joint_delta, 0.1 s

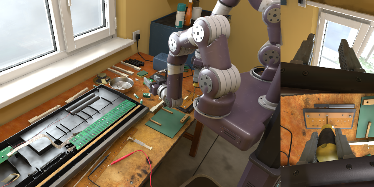R joints -14 14 36 111 0 19 -8, 356 -118 935, 0 0 -100, -37 93 0, 33. L joints -12 32 80 75 0 -94 0, 491 96 933, 98 -21 -6, 21 98 0, 50. Torso joints 751. Base. Camera -272 793 1553, 63 -52 -57, -62 -79 4

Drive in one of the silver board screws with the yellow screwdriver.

R499504502497501498670468 L500500500500500501500500 B500500500
